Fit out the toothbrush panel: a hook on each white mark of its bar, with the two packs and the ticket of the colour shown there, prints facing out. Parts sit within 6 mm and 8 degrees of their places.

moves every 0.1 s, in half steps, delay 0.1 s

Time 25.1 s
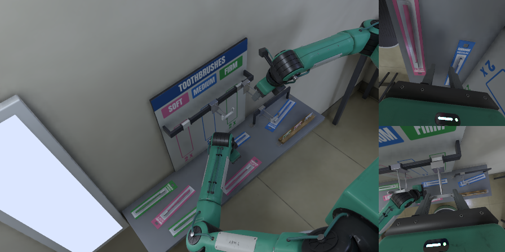C553 R542706439474591533579500561055e638675462 L513789425517595526438490578035e486737318

R483502525497500497500
R480502531497500497500
R483504525
R488508514
R496512504500500500500
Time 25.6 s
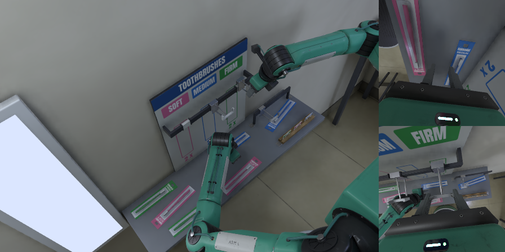C553 R538708445476592531579500561056e636676462 L513789425517595526438490578035e486737318

R500516500
R501518499
R503522497503500503500
R503522497
R503514497
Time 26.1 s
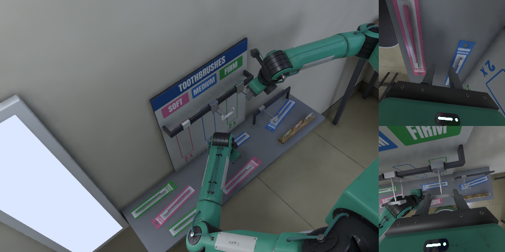C553 R537713445475591532579500561056e636678462 L513789425517595526438490578035e486737318

hold
hold
R500498497500500500510 L488502514500500503500
L474506528499500504500
R501498499 L467506538499500504500
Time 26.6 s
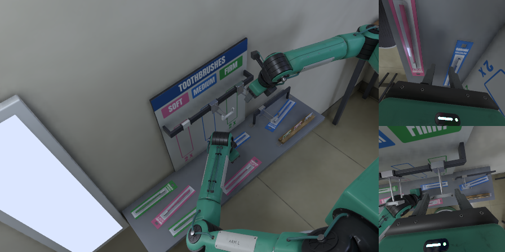C553 R537714445475591532579500561066e637680462 L511789427516595526439489578035e487736319

L465508539499498504500
L468510536499498504500
L474514531499498504500
L487520518
L496524507501500501497
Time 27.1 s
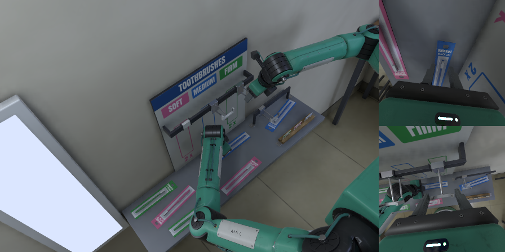C553 R537714445475591532579500561066e637680462 L503793436513596524438489578035e490734329

L501528501
L501524499500500500497
L501514499
hold
hold
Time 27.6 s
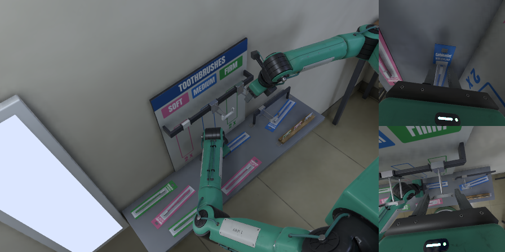C553 R537714445475591532579500561066e637680462 L503799437513596524438489578029e492735331

L500498497500500500497
hold
L500498497500500500497
hold
L501498499501500501497
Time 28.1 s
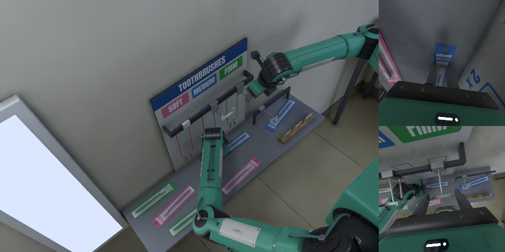C553 R537714445475591532579500561066e637680462 L503799437513596524438489578023e492735331

hold
L501498499500500500500
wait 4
L501496499
hold
hold
L501498499
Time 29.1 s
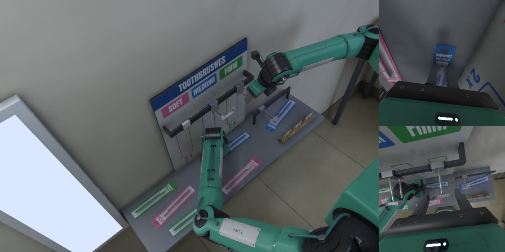C553 R537714445475591532579500561066e637680462 L503799437512596524438489578022e492735331

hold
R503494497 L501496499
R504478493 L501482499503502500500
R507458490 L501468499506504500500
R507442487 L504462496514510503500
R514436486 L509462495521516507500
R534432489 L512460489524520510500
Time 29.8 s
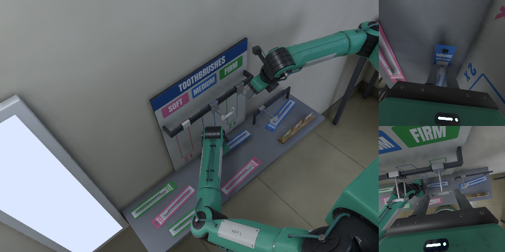C553 R539705444475591532579500562066e637674462 L504793437512595530443482580022e489735326

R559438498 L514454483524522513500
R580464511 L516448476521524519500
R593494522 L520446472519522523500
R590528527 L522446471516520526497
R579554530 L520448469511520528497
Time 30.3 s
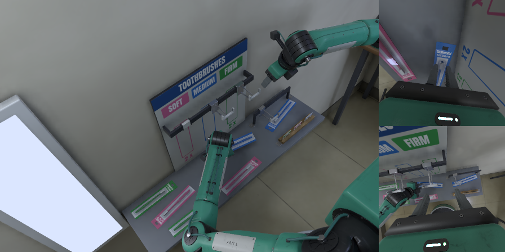C553 R555696446475591532579500562066e651672464 L507781432505589545462460583020e483734316

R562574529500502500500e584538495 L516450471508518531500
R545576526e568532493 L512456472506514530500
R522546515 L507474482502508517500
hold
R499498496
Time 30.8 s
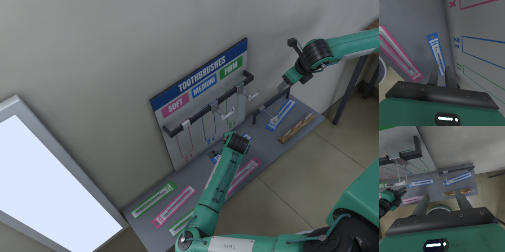C553 R569712453475591533579500561066e670679463 L511770426490585551485448584017e479730312

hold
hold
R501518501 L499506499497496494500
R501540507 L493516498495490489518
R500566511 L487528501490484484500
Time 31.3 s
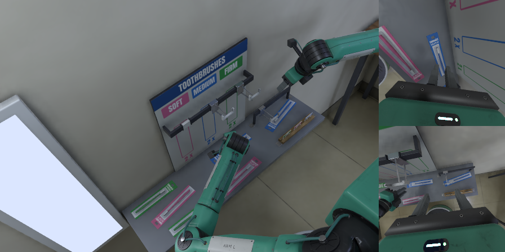C553 R569713453475591533579500561066e670680463 L511771426491586550483449584017e479730312

R500580514 L484536501488480479500
R500590517 L483538502485480476500
R500592517 L484538501485480476500
R498592516e504538493 L484536501483480477500
R498592516e502536493 L484536498481478480500
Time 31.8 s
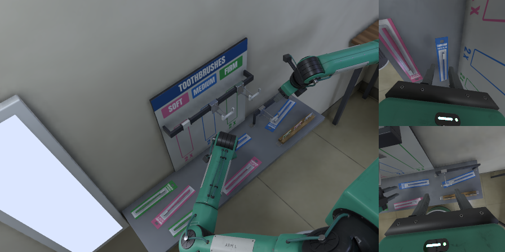C553 R568735458475591532580500561066e673690461 L507780427501592539461464585035e482733315

R500594517500498500500e502534493 L486534500481480480500
R500592517 L487530498482482481500
R501586516 L490522498486486488500
R501580513 L493514498490490493500
R500560508 L496504499496494496500
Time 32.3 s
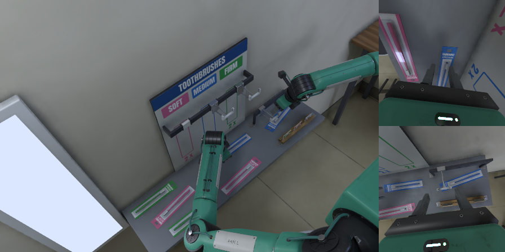C553 R567760463475591532579500561066e673700459 L503789427512596525442486580035e485735320

R499540504
R499518501 L500498497
hold
hold
hold
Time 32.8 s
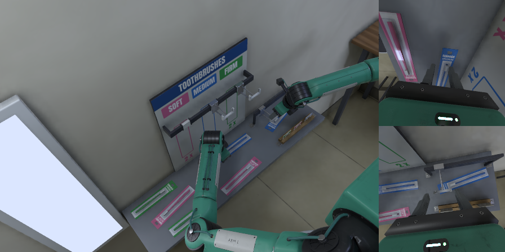C553 R567770465475591532579500561066e673704458 L503790427513596524440489579035e486735321

hold
hold
R500496497 L499498499
L497498497
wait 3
L505506514
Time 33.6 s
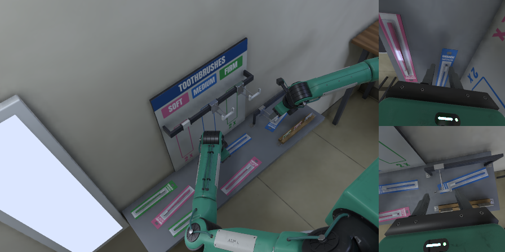C553 R567769465475591532579500561066e673704458 L502790427513596524440489579035e486735320

L506516530
L509522536
L506528530500500503497
R500498497 L505528517
L503526506500500500497
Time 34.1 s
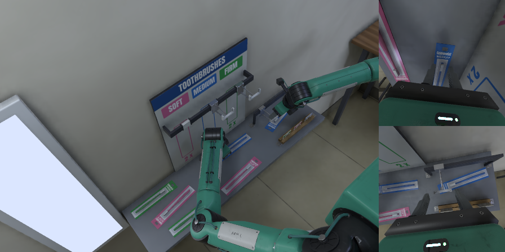C553 R567769465475591532579500561066e673704458 L504796434513596523440489579032e490736327

L501516499
hold
hold
L500496497500500500497
hold
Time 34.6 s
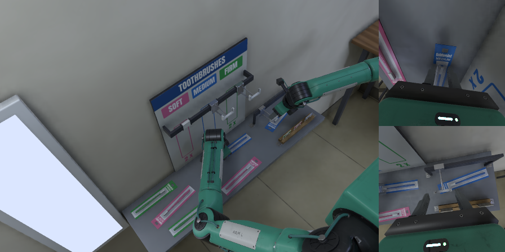C553 R567769465475591532579500561066e673704458 L504799435513596523440489579026e492737329

L499498499500500500497
hold
L500498497501500501497
hold
hold
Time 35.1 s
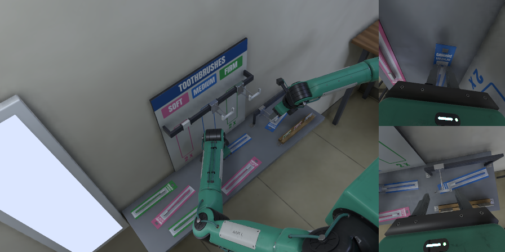C553 R567769465475591532579500561066e673704458 L504799435513596523440489579022e491736329

hold
L501482499501500499500
L501466499504504499497
L503458497513512502500
L507460493520520503500
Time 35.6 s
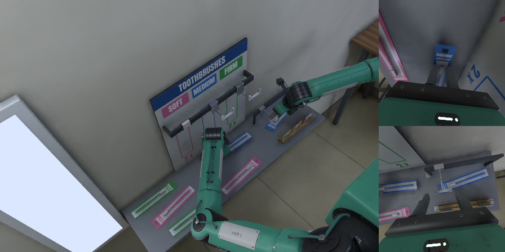C553 R567769465475591532579500561066e673704458 L504794435513596525442487580022e490736328

L514458486523526506500
L517452481522528509500
L522450474520528515500
L525448468517526517500
L528448465514524520500
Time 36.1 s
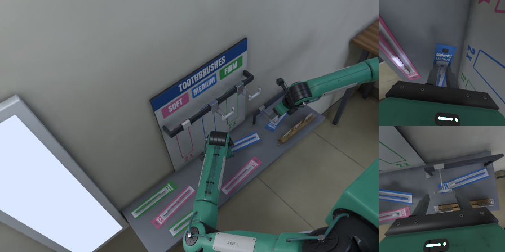C553 R567769465475591532579500561066e673704458 L508782430511591540464466587022e484735318

L525448462511524526500
L523448464508522528500
L520450466506520530500
L516454471505518531500
L515456472505516531500
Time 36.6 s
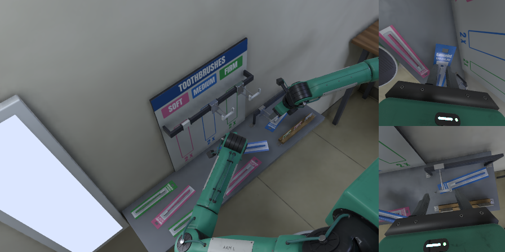C553 R567769465475591532579500561066e673704458 L514769422497589546492454588022e479730311

L512456475504514533500
L508458476502514534500
L507462479502514534500
L506462480505512534500
L505462485505512534500
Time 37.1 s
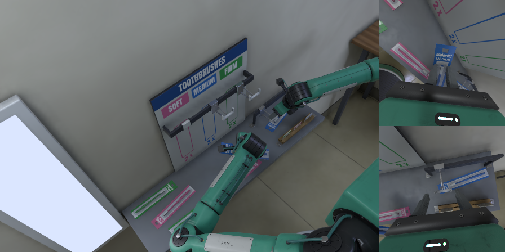C553 R567769465475591532579500561066e673704458 L517759416477583550519453586022e476725313

L503462486504512535500
L500464489504512535500
L502466490504510535500
L500466492505510534500
L500468494505512534500
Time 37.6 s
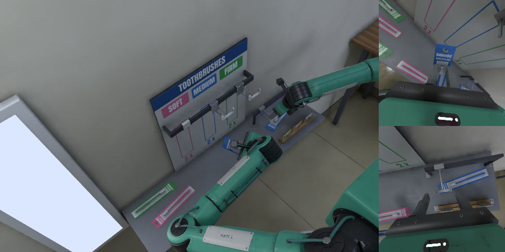C553 R567769465475591532579500561066e673704458 L518750413457570556542460582022e474720318

L499468496506512535500
L499468496506512535500
L499470499505514534500
L499472501505514534500
L499472501506514533500
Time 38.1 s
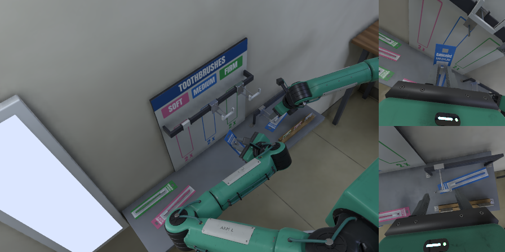C553 R567769465475591532579500561066e673704458 L518742413444552565562473574022e473715322

L499474501506516533500
L499476504506518533500
L500478506506518530500e487470501
L500480508506520530500
L501484510505520526500
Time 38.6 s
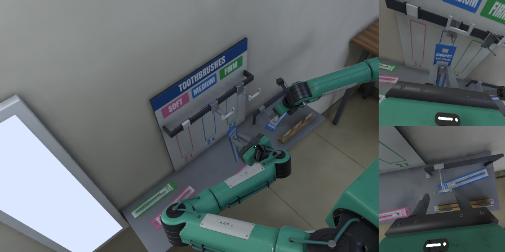C553 R567769465475591532579500561066e673704458 L517735415443529577579493561022e470707323

L501488507505516520500
L503492503504510513500
L503496500501506507500
hold
hold
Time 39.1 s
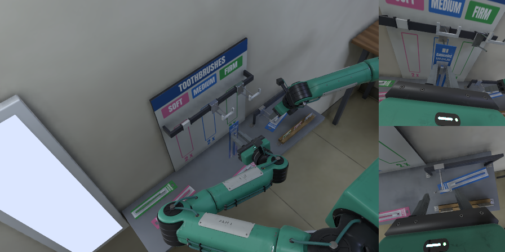C553 R567769465475591532579500561066e673704458 L518734416448521583585501553022e469704322

L500498497
L497498500
L491502514
L484506529500498497500
L479506536
L478506535500500497500
